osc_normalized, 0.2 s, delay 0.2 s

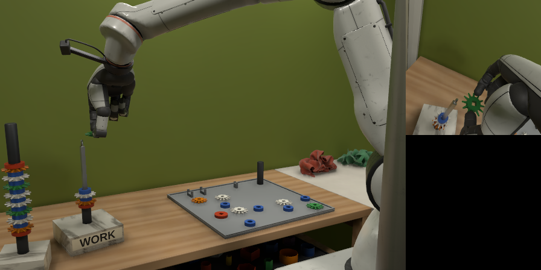R 598 407 265, 6 14 -99, 99 -10 5, 22, tips 24 37 154, 24 98 156, 9 63 94, -14 59 84, -31 58 76. Base. Camera -384 588 448, 89 -42 -19, -43 -90 -1

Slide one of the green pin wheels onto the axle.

[0.003, 0.060, 0.000, -0.001, 0.001, 0.014, 0.74, 0.000, 0.000, 0.000, 0.000, 0.000, 0.000, 0.000, 0.000, 0.000, 0.000, 0.000, 0.000, 0.000, 0.000, 0.000, 0.000, 0.000, 0.000]
